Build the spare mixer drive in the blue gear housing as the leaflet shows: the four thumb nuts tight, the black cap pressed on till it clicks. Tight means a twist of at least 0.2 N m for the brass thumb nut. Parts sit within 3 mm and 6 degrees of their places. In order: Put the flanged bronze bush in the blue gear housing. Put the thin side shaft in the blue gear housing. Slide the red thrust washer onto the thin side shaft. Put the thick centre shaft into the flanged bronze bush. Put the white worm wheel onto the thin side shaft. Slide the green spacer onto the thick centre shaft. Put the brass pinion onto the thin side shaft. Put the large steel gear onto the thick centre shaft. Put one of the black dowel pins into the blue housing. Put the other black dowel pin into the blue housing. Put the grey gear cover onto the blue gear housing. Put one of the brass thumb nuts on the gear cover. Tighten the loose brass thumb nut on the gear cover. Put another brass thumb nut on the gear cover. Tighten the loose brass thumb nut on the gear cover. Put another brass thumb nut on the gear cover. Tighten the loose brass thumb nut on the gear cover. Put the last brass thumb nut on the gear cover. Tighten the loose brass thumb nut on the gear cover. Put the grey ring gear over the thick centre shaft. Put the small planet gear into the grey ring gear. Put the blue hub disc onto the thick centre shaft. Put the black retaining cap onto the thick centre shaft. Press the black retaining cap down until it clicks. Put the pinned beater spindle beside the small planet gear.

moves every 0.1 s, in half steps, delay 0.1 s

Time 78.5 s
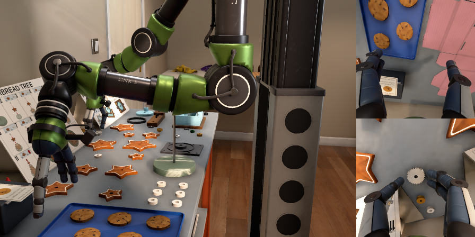C514 R413604621500600500452500412046t500468645i512531647m488531646e475511571 L439579416500600500493500400126t500575645i512426647m488426647e527529437

R502502499
hold
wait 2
Rt500504500i500495500m500496500
Rt500505500m500495500
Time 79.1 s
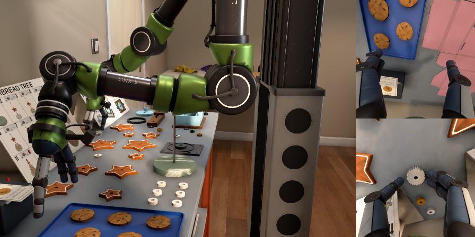C514 R412605621500600500452500412046t500468645i512531647m488531646e474511572 L439579416500600500493500400126t500575645i512426647m488426647e527529437

Rt500505500i500495500
Rt500505500i500495500m500495500
Rt500505500i500495500m500495500
Rt500505500i500495500m500495500
